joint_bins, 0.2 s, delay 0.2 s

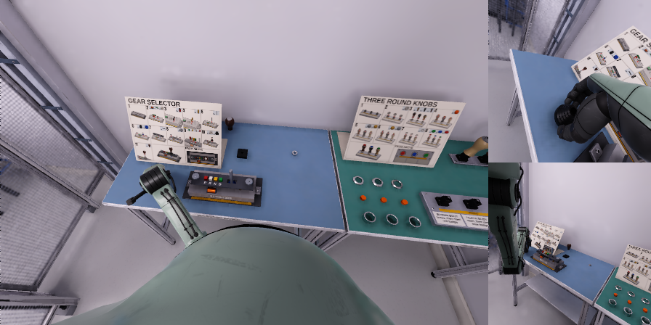R joints -46 10 107 -4 -79 6, 464 405 891, 1 1 -100, 77 64 1, 48, tips 19 20 148, 31 87 150, 8 86 150, -14 51 67. Torso joints 677. Base. Camera 102 8 1647, 58 6 -81, 11 -99 0

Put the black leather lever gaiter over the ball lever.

139 133 149 131 104 123 74 128 128 128 128 128 128 128 128 128 128 128 128 128 128 128 128
